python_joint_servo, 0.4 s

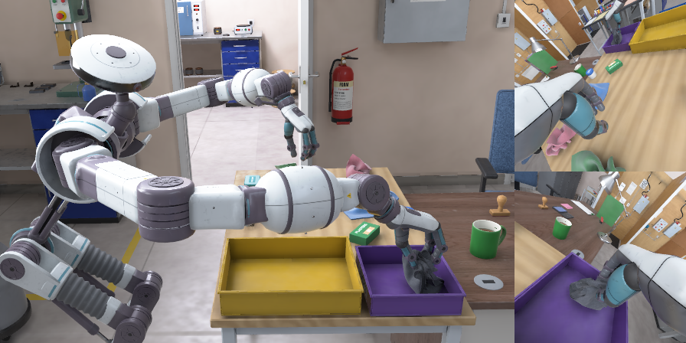R joints 134 54 -102 76 78 -42 25, 980 -416 89, 16 2 -99, 98 8 16, 8, tips 15 44 153, 29 70 153, 6 75 154. L joints 126 57 -77 115 84 -67 19, 721 159 166, 0 0 -100, -76 64 0, 24, tips 22 -36 153, 30 -80 155, 6 -80 155. Torso joints 280. Base. Camera 621 -1490 757, -3 93 -37, 100 2 -3
right.servo_j([2.333, 0.937, -1.776, 1.320, 1.362, -0.732, 0.435])
right.gripper.move(0.008)
right.move_thumb(0.015, 0.044, 0.153)
right.move_index(0.029, 0.070, 0.153)
right.move_middle(0.006, 0.075, 0.154)
left.servo_j([2.195, 1.001, -1.336, 2.002, 1.463, -1.168, 0.329])
left.gripper.move(0.024)
left.move_thumb(0.022, -0.036, 0.153)
left.move_index(0.030, -0.080, 0.155)
left.move_middle(0.006, -0.080, 0.155)
torso.move(0.280)
base.move(0.000, 0.000, 0.000)

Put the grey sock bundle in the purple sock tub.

right.servo_j([2.340, 0.954, -1.801, 1.348, 1.346, -0.710, 0.463])
right.gripper.move(0.000)
right.move_thumb(0.024, 0.071, 0.142)
right.move_index(0.029, 0.054, 0.147)
right.move_middle(0.007, 0.066, 0.151)
left.servo_j([2.196, 1.001, -1.336, 2.002, 1.464, -1.169, 0.329])
left.move_middle(0.006, -0.081, 0.155)
